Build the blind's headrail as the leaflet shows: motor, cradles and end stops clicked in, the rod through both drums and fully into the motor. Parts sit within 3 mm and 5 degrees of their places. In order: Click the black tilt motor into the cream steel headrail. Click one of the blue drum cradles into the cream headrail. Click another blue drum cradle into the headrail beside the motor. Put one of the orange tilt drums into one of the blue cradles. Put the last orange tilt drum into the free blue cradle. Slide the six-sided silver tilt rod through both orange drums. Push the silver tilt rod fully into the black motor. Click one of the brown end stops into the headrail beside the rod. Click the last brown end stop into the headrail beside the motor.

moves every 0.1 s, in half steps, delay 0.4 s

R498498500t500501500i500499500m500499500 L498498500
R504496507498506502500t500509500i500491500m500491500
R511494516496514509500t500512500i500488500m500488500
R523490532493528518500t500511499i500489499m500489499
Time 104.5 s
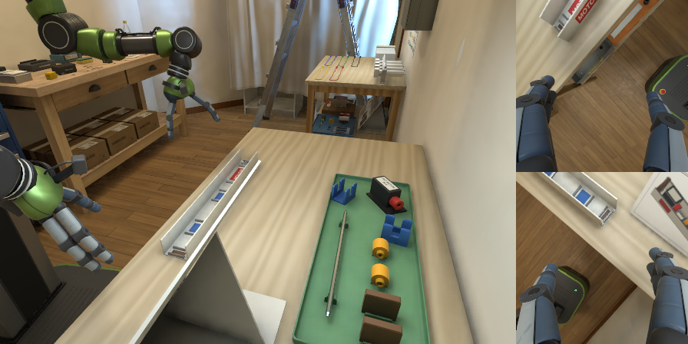C530 R429590350539589525545505411126t500425646i512574647m488574647e340525362 L448590471528595487409522464126t500575645i512426647m488426647e363524486

R536486546489542525500t500510499i500490499m500490499
R540484553487550527500t500511500i500489500m500489500
R540482553487550527500t500505501i500496501m500496501
R532486545490542522500t500518501i500487501m500487501
R525488534493534516500t500502500i500498500m500498500
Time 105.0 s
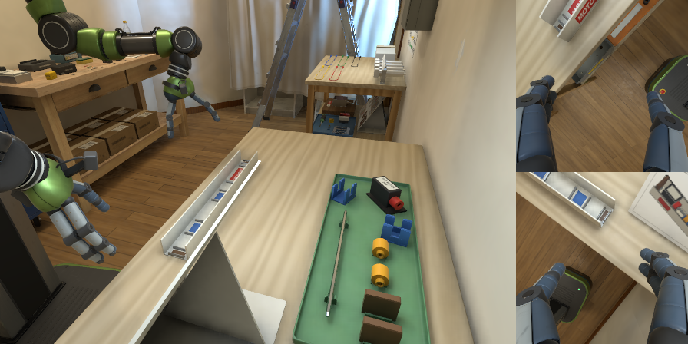C530 R431589353535592518536505407105t500438646i512560647m488560647e341525363 L448590471528595487409522464126t500575645i512426647m488426647e363524486

R515492521496522509500t500514499i500488500m500488500
Rt500496499i500502499m500502499
hold
R498498502
R496498503500500500500
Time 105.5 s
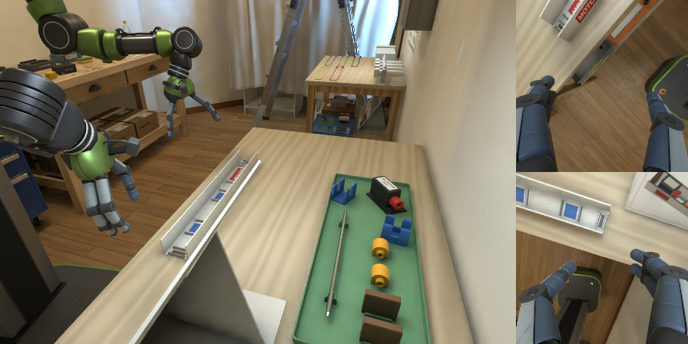C530 R438586362522598502505501400079t500452646i512548647m488548647e344525367 L449590471528595487409521464126t500575645i512426647m488426647e363524486

hold
hold
R498500500
B504500501
B510501503
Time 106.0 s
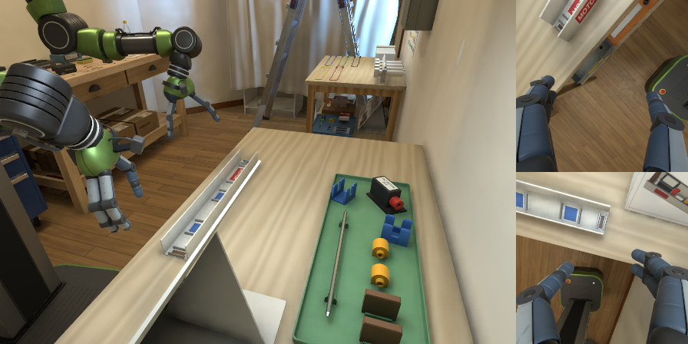C530 R439586363521598500502500400083t500450645i512550646m488550646e344524368 L448590471528595487409522464126t500575645i512426647m488426647e363524486

B516502505
B522502507
B529502509
B535503511
B539504513
B543504514
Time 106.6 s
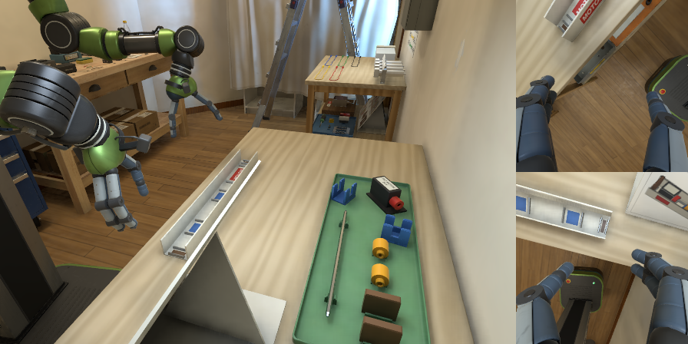C530 R443586364521598501502500400083t500449645i512550646m488550646e349524368 L451589472528595487410522463126t500575645i512426647m488426647e366524486

B547504515
B550505516
B553505517
B555505518
B556505518
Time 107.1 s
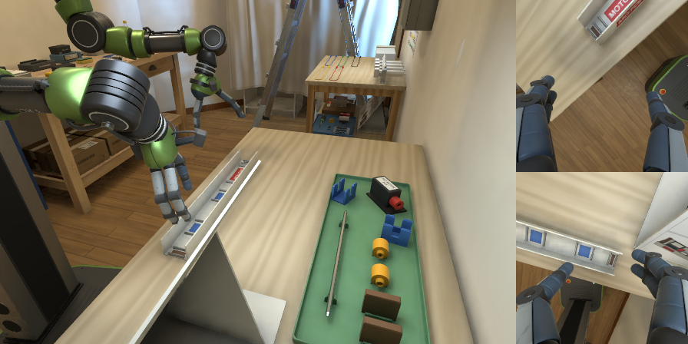C530 R466586369521598501507500400083t500449645i512550646m488550646e371524369 L470590478528595488411522459126t500575645i512426647m488426647e383524488

B555505518
B555505518
B554505517
R496496500 B551505516
B548505516
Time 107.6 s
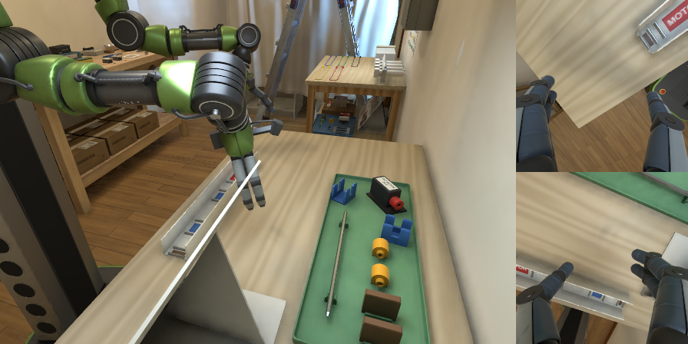C530 R499586379520598503513500401083t500449645i512550646m488550646e405524373 L496590488529595490414521453126t500575645i512426647m488426647e409524492

B545504515
B541503513
B536503512
B530503510
B525502508
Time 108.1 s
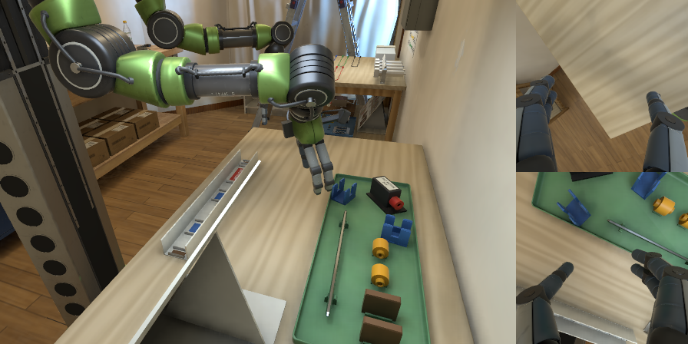C530 R531586391520598504520500402083t500449645i512550646m488550646e437525379 L521590499530595492417521448126t500575645i512426647m488426647e433524498

B519502506
B512501504
B506501502
hold
hold
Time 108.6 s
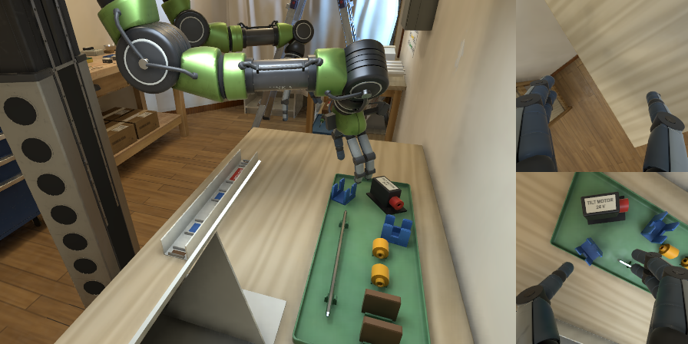C530 R551586399520598505524500403083t500449645i512550646m488550646e457525384 L537590507530595493420521445126t500575645i512426647m488426647e449524502

hold
hold
hold
R522500503 L500500500
R544500503
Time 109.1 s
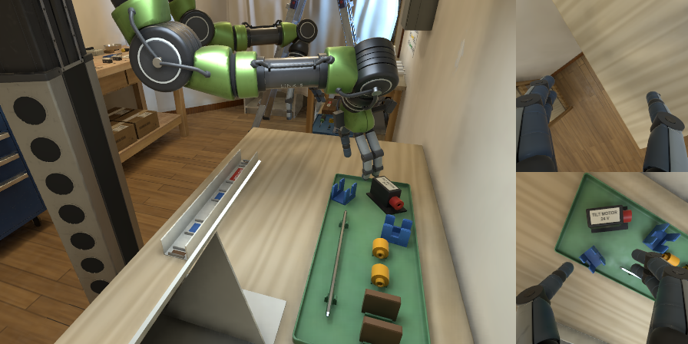C530 R555586401520598505525500403083t500449645i512550646m488550646e461525385 L539590509530595494420522444126t500575645i512426647m488426647e452524504

R574498506
R590500507
R588500507
R574504504
R544516503
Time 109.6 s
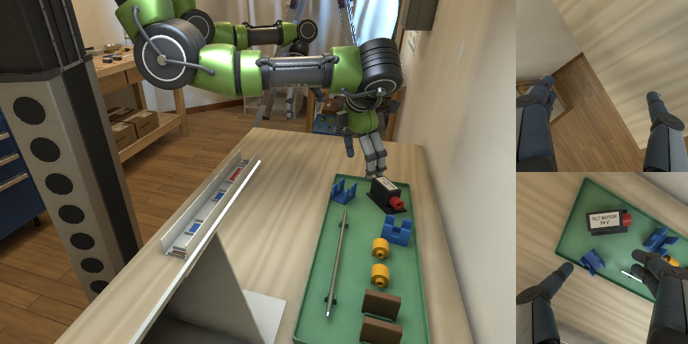C530 R558586402520598505525500403083t500449645i512550646m488550646e465523385 L539590509530595494420521444126t500575645i512426647m488426647e452524504

R520526501
R504524500
hold
hold
hold
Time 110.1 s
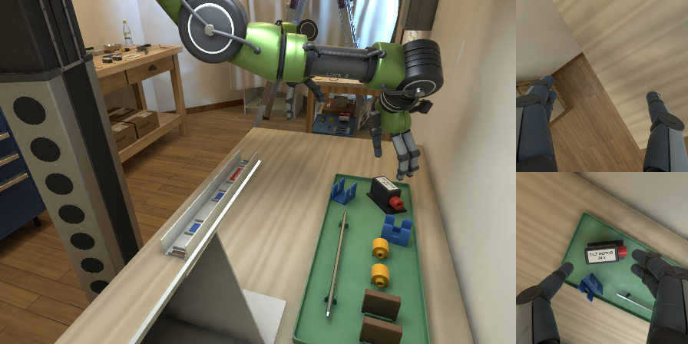C530 R575588403520598505525500403083t500449645i512550646m488550646e483513385 L539590509530595494420521444126t500575645i512426647m488426647e452524504

hold
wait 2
R496498500
R496500500
R494508502
R490518502
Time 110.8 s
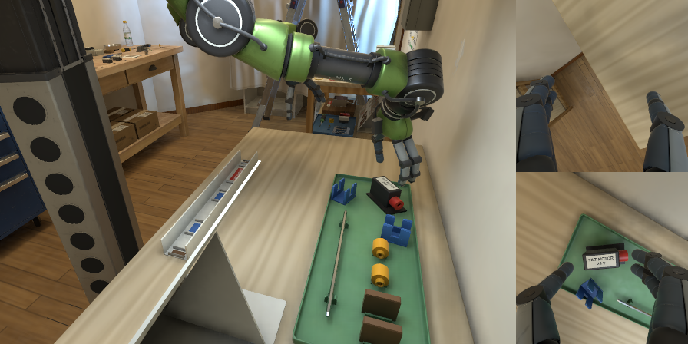C530 R576591403520598505525500403083t500449645i512550646m488550646e485511385 L539590509530595494420521444126t500575645i512426647m488426647e452524504

R488532504
R488542502
R492542502
R496538500
R496530500
R496522500
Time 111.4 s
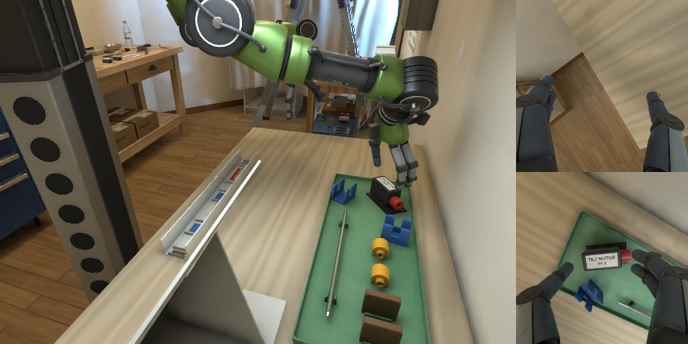C530 R574595403520598505525500403083t500449645i512550646m488550646e485511385 L539590509530595494420522444126t500575645i512426647m488426647e452524504

hold
R496504500
hold
Rm500500501
hold
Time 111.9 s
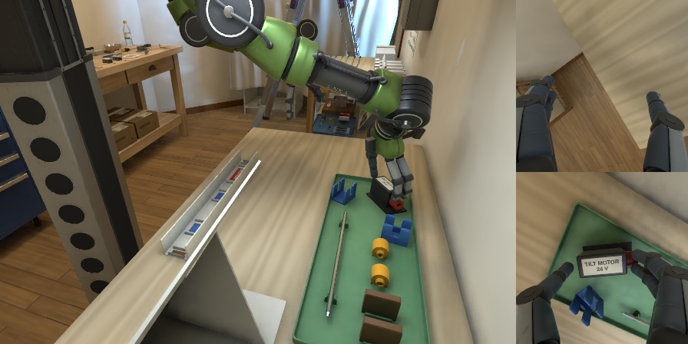C530 R574602403520598505525500403083t500449645i512550646m488550646e490508385 L539590509530595494420522444126t500575645i512426647m488426647e452524504

hold
R498502500500498510500t500508500i500491500m500490500
R498502500500498516500t500512500i500487500m500487500
R496500502t500512500i500488500m500487500e590402499
R492498502502498508500t500499500i500488500m500486501e550444499
R492490502t500499500i500500501e484518500
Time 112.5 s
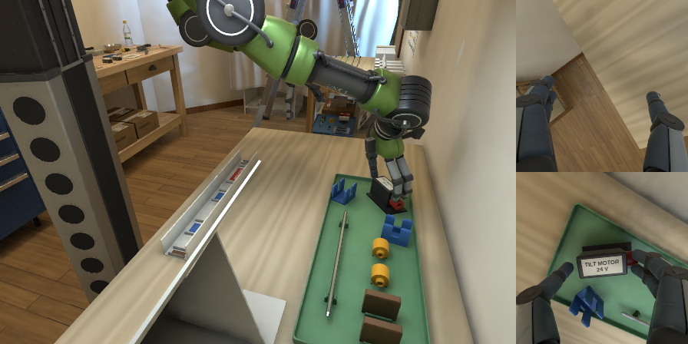C530 R574602403520598504524499403083t500450645i512550646m488550646e490508385 L539590509530595494420522444126t500575645i512426647m488426647e452524504

R490478502i500501500
R486468506t500500499m500488500
R488456510t500507500i500494499m500497500
R485456528t500523497i500483497m500489498
R480458553502500498500t500535492i500474494m500479495
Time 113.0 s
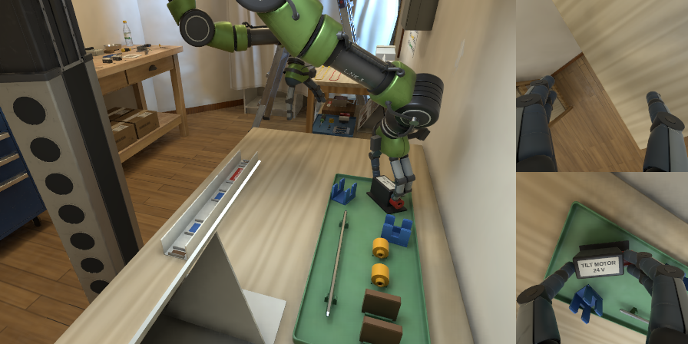C530 R575602403513599503525500403069t500453646i512538647m488541647e501496385 L539590509530595494420521444126t500575645i512426647m488426647e452524504

R468464583504502496500t500536491i500473493m500473493
R453468609506504494500t500535490i500474493m500466491
R433472620506508494500i500473493
R413478620506512496500
R391482603504516496500
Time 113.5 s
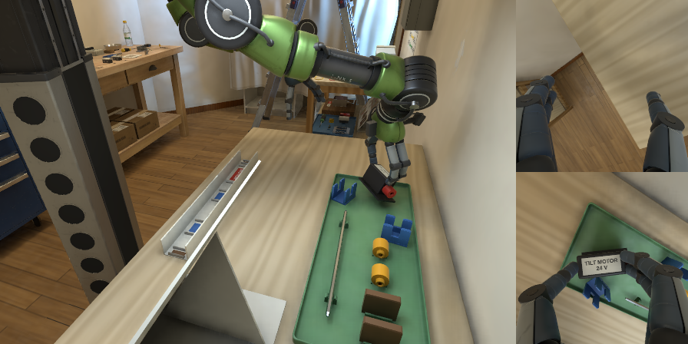C530 R572594409514599504525501403061t500459645i512534646m488540647e488509387 L539590509530595494420522444126t500575645i512426647m488426647e452524504

R374488584502520498500
R358492562498524502500
R351494542496526504500
R345496528494528504500
R343496518494528504500
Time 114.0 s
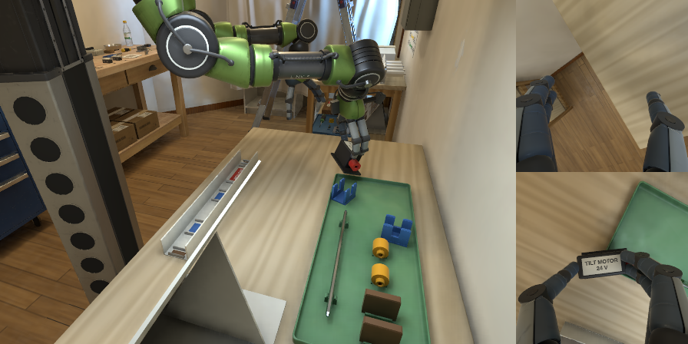C530 R556590433517598506518503402060t500459645i512534646m488540647e468521394 L539590509530595494420521444126t500575645i512426647m488426647e452524504

R342494512494528504500
R342492508494526504500
R342488506498528504500
R344484506500528502500
R358484502504530502500
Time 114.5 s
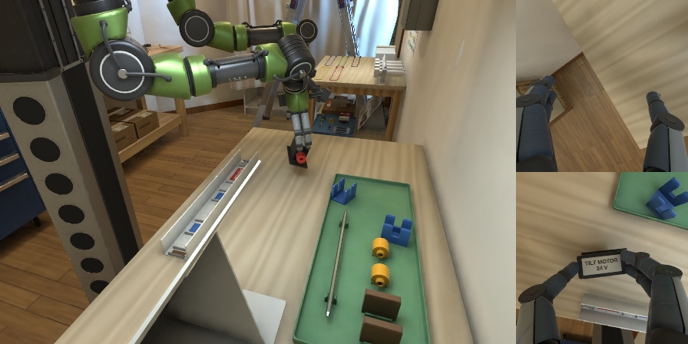C530 R525589440516599499498499400060t500459645i512534646m488540647e438530390 L539590509530595494420521444126t500575645i512426647m488426647e452524504

R378488501508532500500
R414502500508526500500
R452520499
R480526499
hold
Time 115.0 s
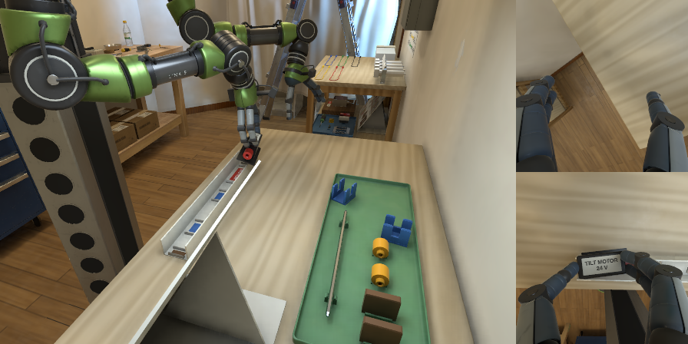C530 R493586441514599495478498403061t500459645i512534646m488540647e414529376 L539590509530595494420521444126t500575645i512426647m488426647e452524504

hold
R498500500
hold
R498498500500502500500
hold
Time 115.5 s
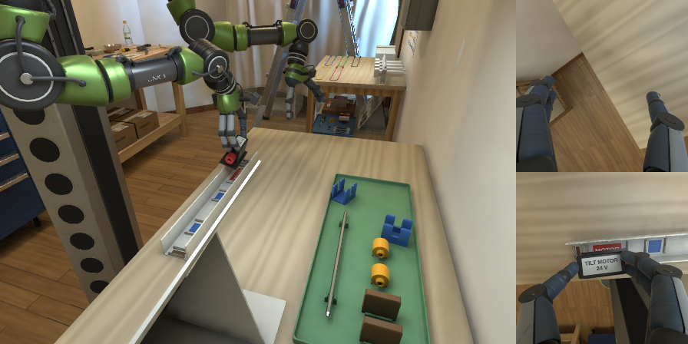C530 R485590441513599496469501405061t500459645i512534646m488540647e409527368 L539590509530595494420521444126t500575645i512426647m488426647e452524504

R498498500
hold
hold
hold
hold
hold
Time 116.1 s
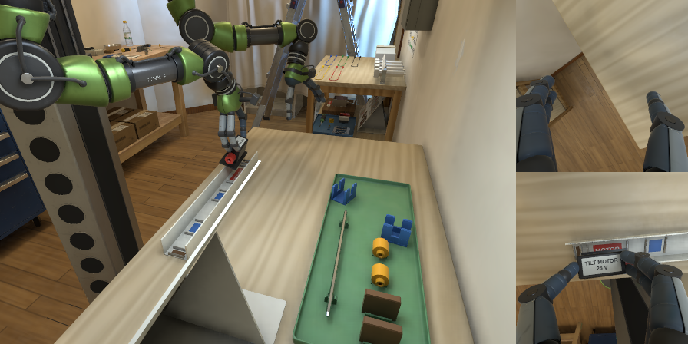C530 R484590441513599496468501405061t500459645i512534646m488540647e409527368 L539590509530595494420521444126t500575645i512426647m488426647e452524504

R496498498
hold
hold
R498498500
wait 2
R498496500498500496500
R496494500494500490500
R494492500492502484500
R494490500489502478500
R494492500489502474500
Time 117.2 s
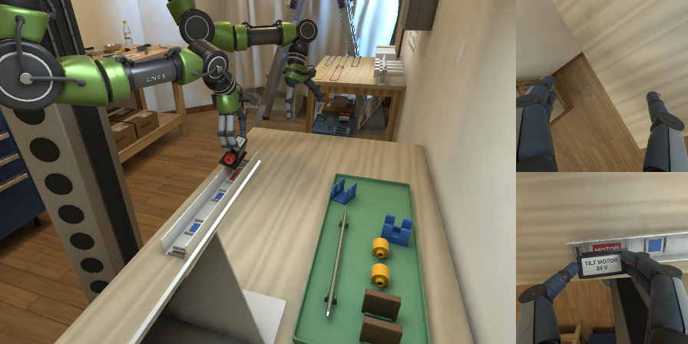C530 R484590441513599496468501405061t500459645i512534646m488540647e409527367 L539590509530595494420521444126t500575645i512426647m488426647e452524504

R494494500487502472500
R494498502489502474500
R494498502489502476500
R494500502493502480500
R496500500494502484500
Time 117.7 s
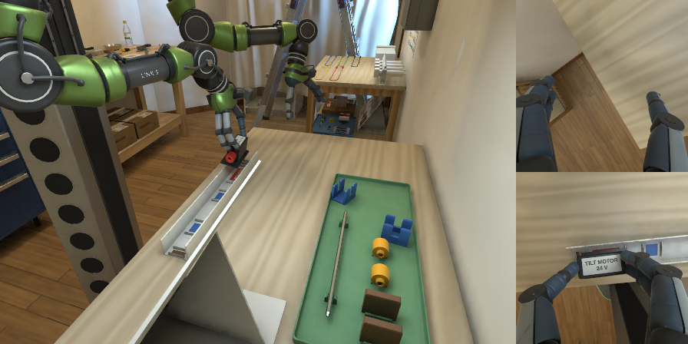C530 R484589441527596489467499406061t500459645i512534646m488540647e410526363 L539590509530595494420521444126t500575645i512426647m488426647e452524504

R496500500
hold
hold
R498498500498500500500
hold
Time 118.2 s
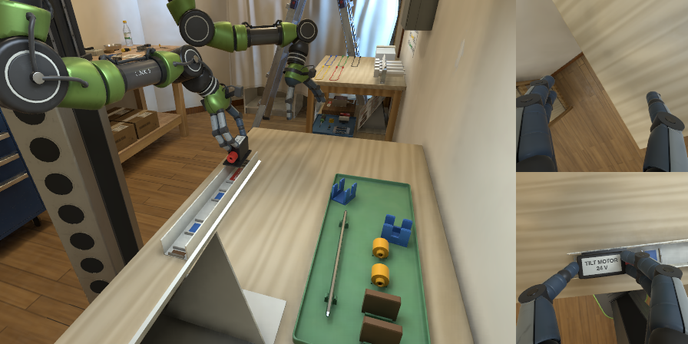C530 R484589441541590483465498406061t500459645i512534646m488540647e414526359 L539590509530595494420521444126t500575645i512426647m488426647e452524504

R498498500
hold
hold
R498500500
R498504500496500502500
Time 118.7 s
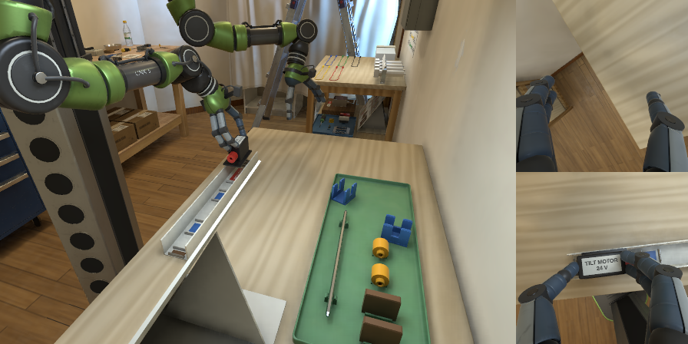C530 R484589441541589482465497406061t500459645i512534646m488540647e414526359 L539590509530595494420521444126t500575645i512426647m488426647e452524504

R500506500494500506500
R502508500492500508500
R502508500
R500510500
R498512500
R498512500
R498512500
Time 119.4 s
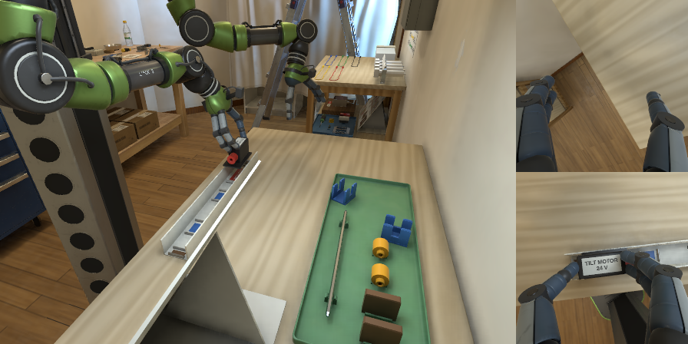C530 R484590441539590479465493407061t500459645i512534646m488540647e415526361 L539590509530595494420522444126t500575645i512426647m488426647e452524504

R498512500
R498512500t500534491i500472492m500466490
R498512500
R498512500
R498512500
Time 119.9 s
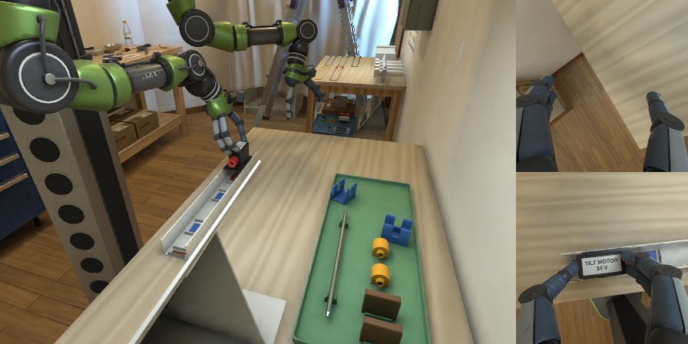C530 R484593441538590478465492407061t500459645i512534646m488540647e415527363 L539590509530595494420522444126t500575645i512426647m488426647e452524504

R498512498
R496512498
R496512498
R498512500
R498512500
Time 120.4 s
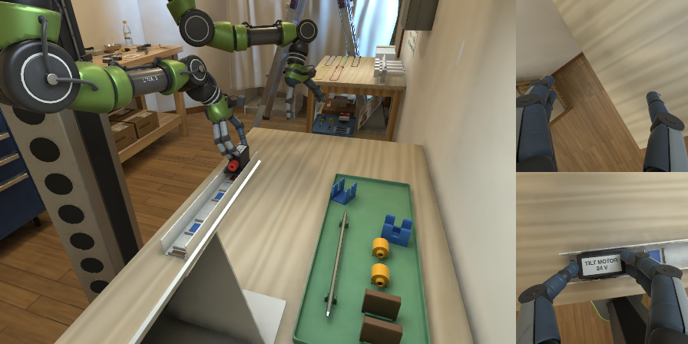C530 R484596441538590478465492407061t500459645i512534646m488540647e416527363 L539590509530595494420521444126t500575645i512426647m488426647e452524504

R498512500
R498512500
R498512500
R498512500
R498512500
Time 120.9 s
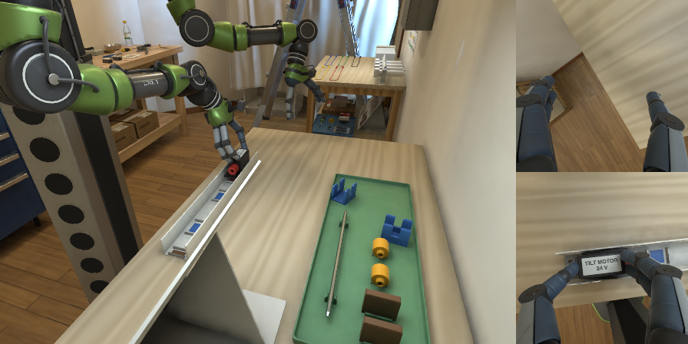C530 R484599441538590478465492407061t500459645i512534646m488540647e416527363 L539590509530595494420521444126t500575645i512426647m488426647e452524504

R498512500
R498514500
R498518498
R498522498
R498526498t500535490m500468492
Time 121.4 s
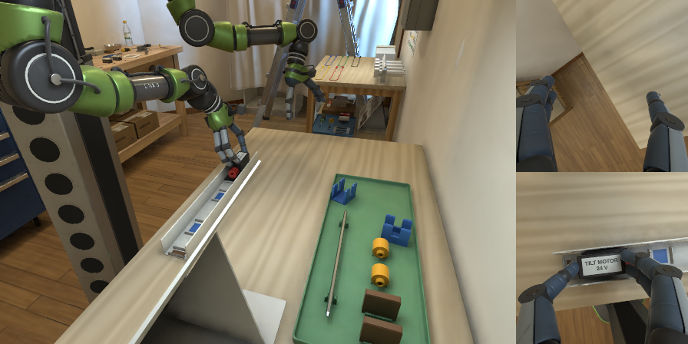C530 R484601441538590478465492407061t500459645i512534646m488540647e416527364 L539590509530595494420522444126t500575645i512426647m488426647e452524504

R500528498502500502500
R498498498502500502500 L500500500
hold
hold
hold
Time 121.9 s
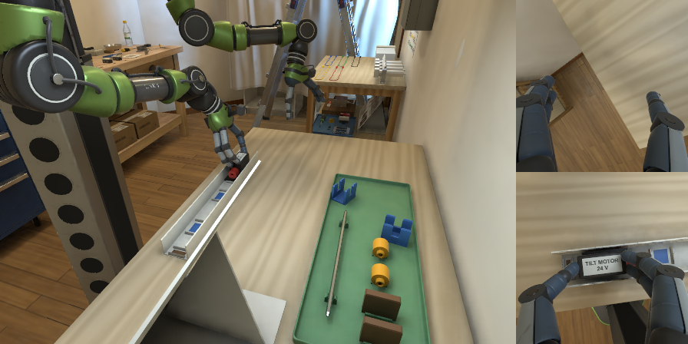C530 R484602441539589477465491407061t500460644i512535645m488540647e417527365 L539590509530595494420522444126t500575645i512426647m488426647e453524504

hold
hold
R498502498t500521496i500482497m500480497
R498504498t500504500i500497500m500497500
R498506498t500499500i500501500m500501500
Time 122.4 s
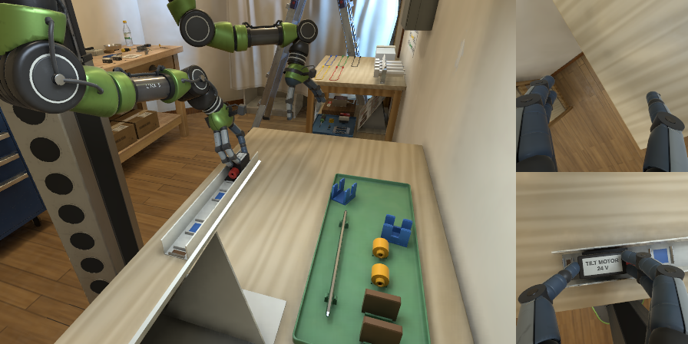C530 R484602441538589477465491407061t500460644i512535646m488541647e417527365 L539590509530595494420521444126t500575645i512426647m488426647e452524504

R498504498t500498500i500503500m500502500
R498494496t500497500i500504500m500503500
R498480496t500494500i500510501m500505500
R498466498t500490501i500516501m500509500
R500456500i500511501m500505500
R504456496498494504500t500496501
R514460492496486506500i500501500
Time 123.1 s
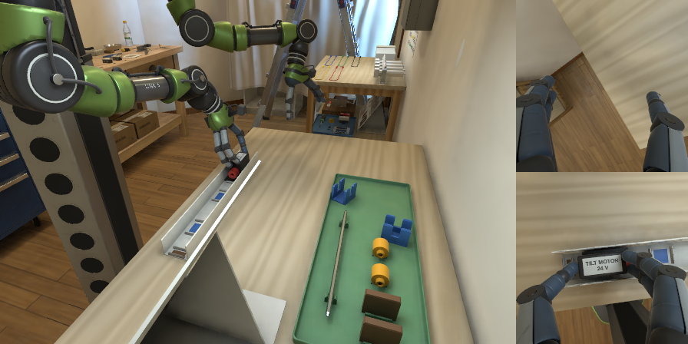C530 R484601441538589477465491407067t500457644i512538646m488544647e417527364 L539590509530595494420521444126t500575645i512426647m488426647e452524504

R530468485494480508500
R547476479492474508500
R563484472492470508500
R573488466494468508500
R583492460494466506500
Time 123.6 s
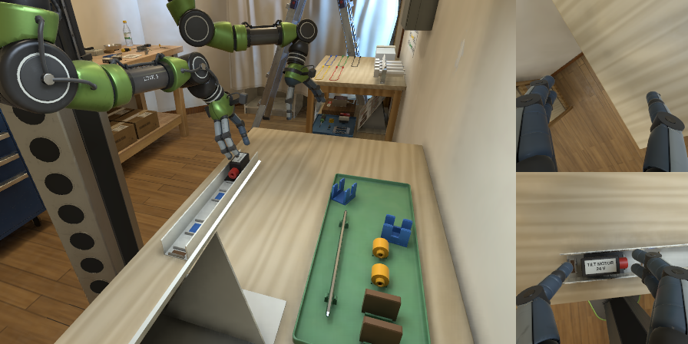C530 R486593440537590478470489405085t500448646i512550647m488550647e415527363 L539590509530595494420522444126t500575645i512426647m488426647e452524504

R589492457496464506500
R597494453498462504500
R604496447500458504500
R612498441502452502500
R620498435502448502500
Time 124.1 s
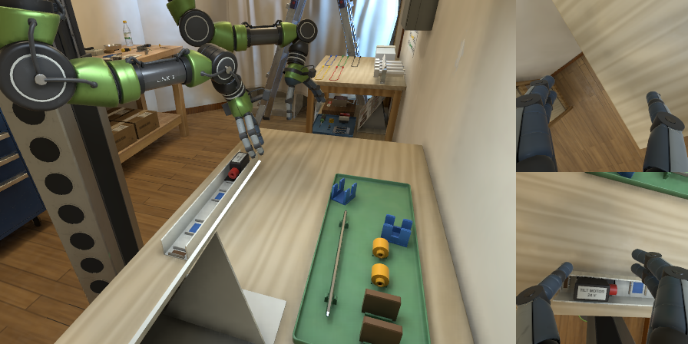C530 R500590434536591481492483402085t500448646i512550647m488550647e412528371 L539590509530595494420522444126t500575645i512426647m488426647e452524504

R628498430506442500500
R632498426508438500500
R630502424510434498500
R620504427510434498500
R594510441510438498500
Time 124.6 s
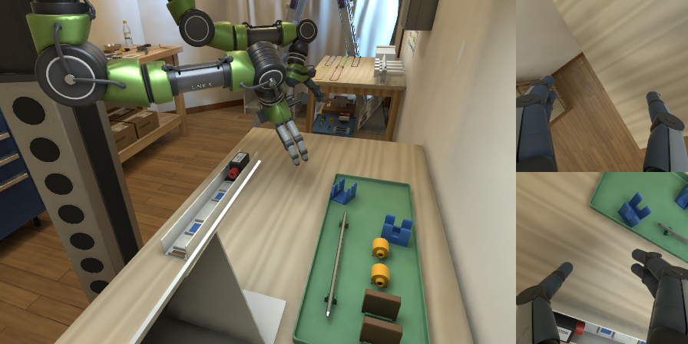C530 R523590423538592494525484404085t500448646i512550647m488550647e421530384 L539590509530595494420522444126t500575645i512426647m488426647e452524504

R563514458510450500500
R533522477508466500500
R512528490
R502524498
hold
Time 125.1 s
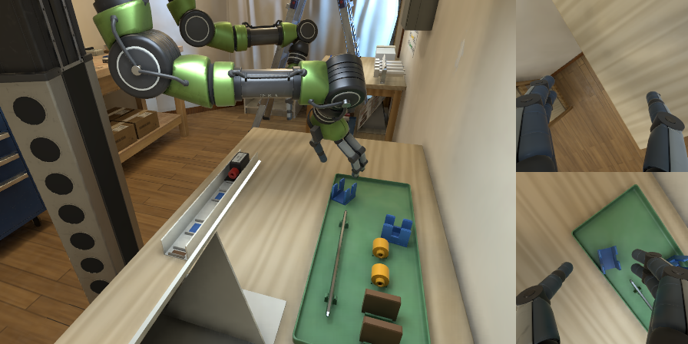C530 R548592409535592519565490425085t500448646i512550647m488550647e452528386 L539590509530595494420521444126t500575645i512426647m488426647e452524504

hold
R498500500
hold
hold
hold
